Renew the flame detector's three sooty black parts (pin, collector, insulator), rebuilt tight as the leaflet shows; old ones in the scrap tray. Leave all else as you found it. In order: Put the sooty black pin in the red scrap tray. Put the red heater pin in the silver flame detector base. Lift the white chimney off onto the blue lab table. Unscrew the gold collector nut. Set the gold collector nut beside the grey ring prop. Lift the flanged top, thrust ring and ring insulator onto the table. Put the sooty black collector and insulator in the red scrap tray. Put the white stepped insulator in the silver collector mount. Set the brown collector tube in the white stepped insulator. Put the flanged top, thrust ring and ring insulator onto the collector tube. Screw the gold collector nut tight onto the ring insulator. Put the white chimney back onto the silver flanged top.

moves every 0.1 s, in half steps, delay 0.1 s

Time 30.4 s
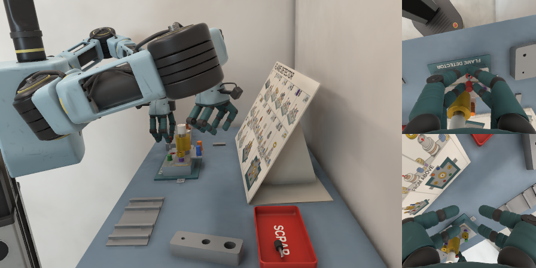C519 R501569442500600499429500429027t519478610i519522609m481522609r481478609e490516367 L461587498500600499526501597000t519504631i519491631m481487631r481514631e409510550

L506508498
L506512498
L506514498
L502514499
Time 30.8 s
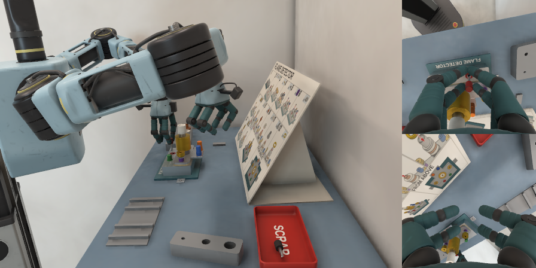C519 R501569442500600499429500429027t519478610i519522609m481522609r481478609e490516367 L462589498500600500526500597000t519504631i519491631m481487631r481514631e410511550

L500514500
L497516500
L497520500
L497528500
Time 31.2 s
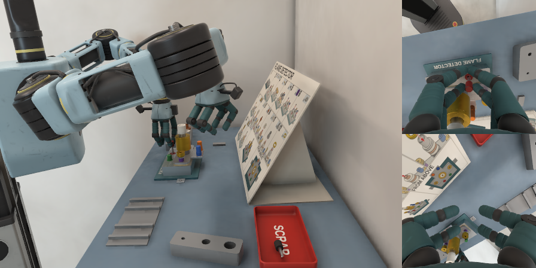C519 R501569442500600499429500429027t519478610i519522609m481522609r481478609e490516367 L462592498500600499526501597000t519504631i519491631m481487631r481514631e411512550

L498534501
L497532500
L500522500
L497512500
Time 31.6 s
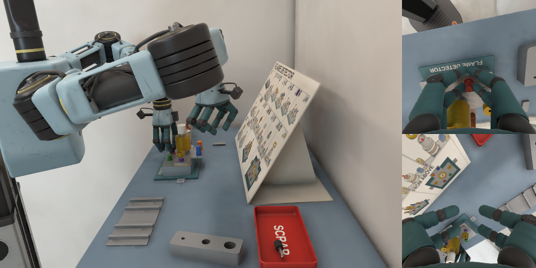C519 R501569442500600499429500429027t519478610i519522609m481522609r481478609e490516367 L462597498500600499526501597000t519504631i519491631m481487631r481514631e413514550

hold
hold
hold
Lt500500499i500502499m500504499r500496499
Lt500510501i500493501m500497500r500503500
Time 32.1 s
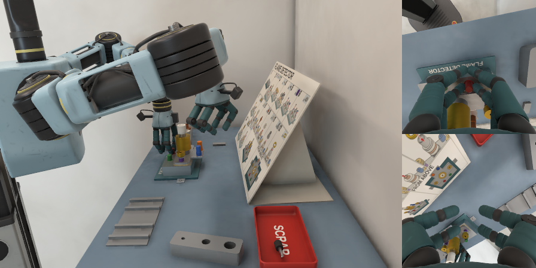C519 R501569442500600500429500429027t519478610i519522609m481522609r481478609e490516367 L462598498500600499526501597000t519504631i519491631m481486631r481514631e413515550

Lt500521501i500484501m500490500r500510500
Lt500522501i500482501m500488500r500512500
Lt500514500i500487500m500490500r500510500
hold
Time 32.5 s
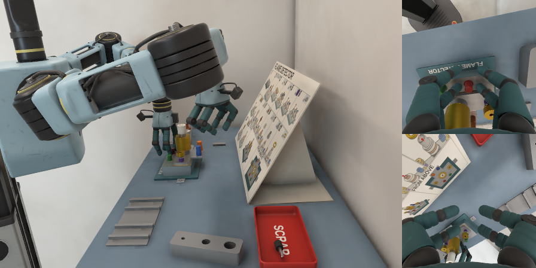C519 R501569442500600499429500429027t519478610i519522609m481522609r481478609e490516367 L462598498500600499526501597035t519526632i519475632m481476631r481524631e413515550

hold
hold
L499494498
L499486498t500499500i500501500
L499472498500502500500
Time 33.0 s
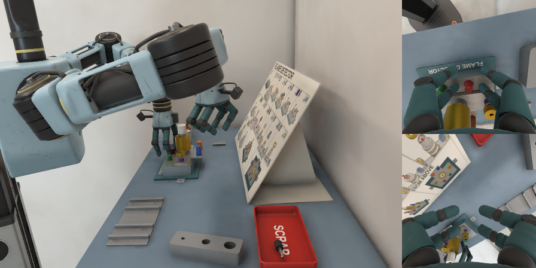C519 R501569442500600499429500429027t519478610i519522609m481522609r481478609e490516367 L462597498500600499526501597039t519527632i519472631m481474631r481527631e413514550

L497452500500504500500
L497434500500514500500
L499422498502526499500
L503418498503536500500
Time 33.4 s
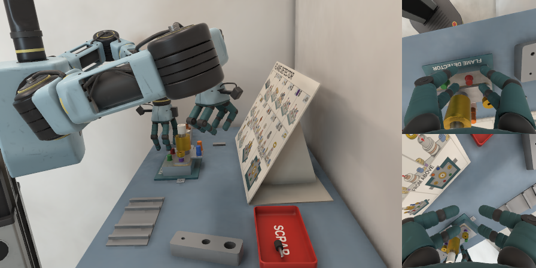C519 R501569442500600499429500429027t519478610i519522609m481522609r481478609e490516367 L462590498500600500530500595037t519527632i519473631m481474631r481527631e410511550

L510416493501542502500e496472491
L519418489501544502500e506470484
L527422483500546500500
L536432478500544500500
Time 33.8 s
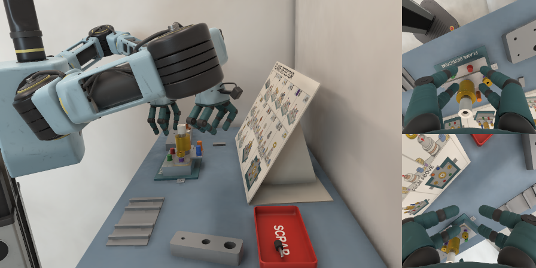C519 R501569442500600499429500429027t519478610i519522609m481522609r481478609e490516367 L464576497500600500551500586037t519527632i519473631m481474631r481527631e410507548

L543444475500540500500
L542460476500532500500
L533480482500522500500
L521496488
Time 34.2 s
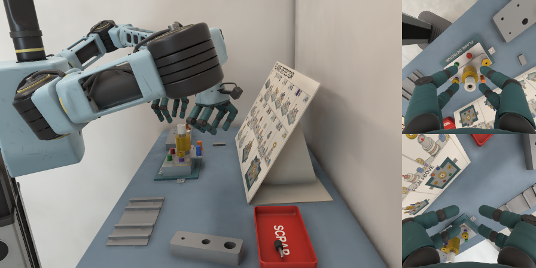C519 R501570442500600499429500429027t519478610i519522609m481522609r481478609e490516367 L471567493500600500568500573037t519527632i519473631m481474631r481527631e415505544

L510500493
hold
hold
hold
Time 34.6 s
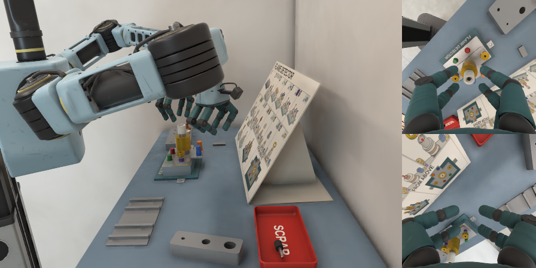C519 R501569442500600499429500429027t519478610i519522609m481522609r481478609e490516367 L473567492499600500571500571037t519527632i519473631m481474631r481527631e417505543

L498510501
L497522502500500497500
L497538502
L497544502
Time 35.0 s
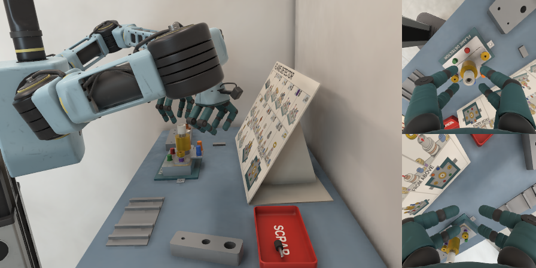C519 R501569442500600500429500429027t519478610i519522609m481522609r481478609e490516367 L473570492500600501571499571037t519527632i519473631m481474631r481527631e417506543

L497542500
L497530500
L497518500
L497508500
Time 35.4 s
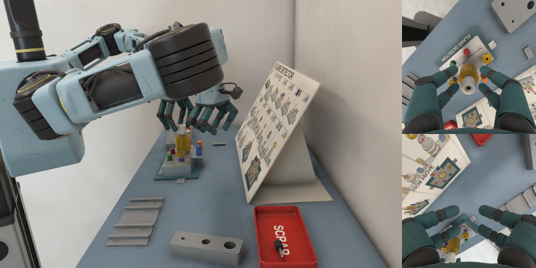C519 R501569442500600500429500429027t519478610i519522609m481522609r481478609e490516367 L473576492501600501571499571037t519527632i519473631m481474631r481527631e418508543

hold
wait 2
Lt500494500i500505500m500505500r500495500
hold
Lt500494500i500506500m500505500r500495500
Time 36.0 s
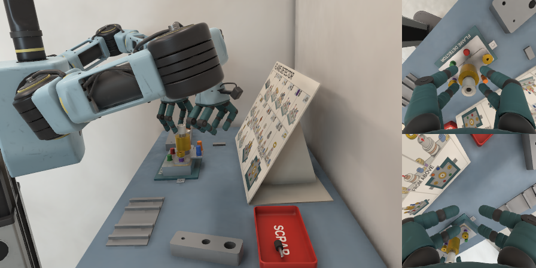C519 R501569442500600500429500429027t519478610i519522609m481522609r481478609e490516367 L473576492501600501571499571032t519524632i519475631m481476631r481525631e418508543

Lt500494500i500506500m500505500r500495500
Lt500494500i500506500m500505500r500495500
Lt500494500i500506500m500505500r500495500
Lt500494500i500506500m500500499r500499500
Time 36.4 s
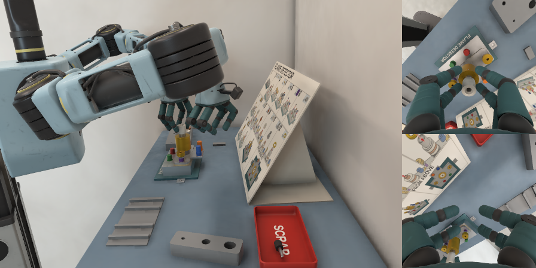C519 R501569442500600500429500429027t519478610i519522609m481522609r481478609e490516367 L473576492501600501571499571018t519516632i519482631m481480631r481520632e418508543

Lt500494500i500506500
Lt500494499i500506499m500500499r500500499
Lt500494499i500506500
Lt500494500i500505500m500500501
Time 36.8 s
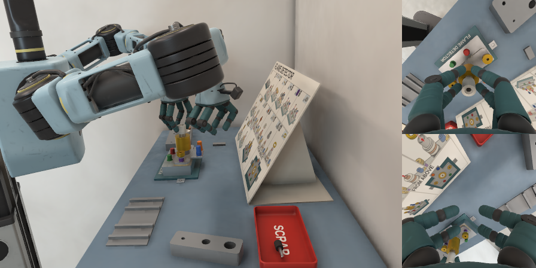C519 R501569442500600500429500429027t519478610i519522609m481522609r481478609e490516367 L473576492501600501571499571004t519509631i519489631m481479631r481520631e418508543

Lt500496500i500505500m500500501
Lt500500499i500501500m500501500r500499500
Lt500498498i500506497m500506498r500493498
Li500505497r500494498
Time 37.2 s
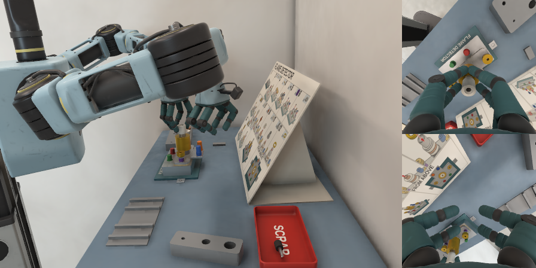C519 R501569442500600500429500429027t519478610i519522609m481522609r481478609e490516367 L473576492501600501571499571000t519506631i519492632m481479632r481520631e418508543

Lt500496499i500506497m500507498r500493498
Lt500498499i500503498m500505499r500496499
Lt500498499
hold
hold
Li500504499
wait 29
L497496500
L497490500
